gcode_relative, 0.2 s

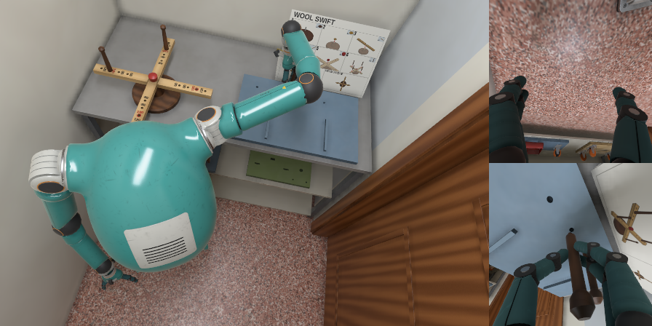R 306 -653 896, -26 -15 -95, 52 -85 0, 6, tips 0 -10 143, 12 13 146, -12 12 145. L -166 299 233, -27 -2 -96, -18 -98 7, 126, tips 0 75 145, 12 -74 147, -12 -74 147. Base. Camera -404 -72 1873, 37 -24 -90, -33 -94 11

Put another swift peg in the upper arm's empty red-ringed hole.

T1 G91 G1 X0.1 Y0.0 Z8.4 A0.0 B0.0 C0.0 S0.0
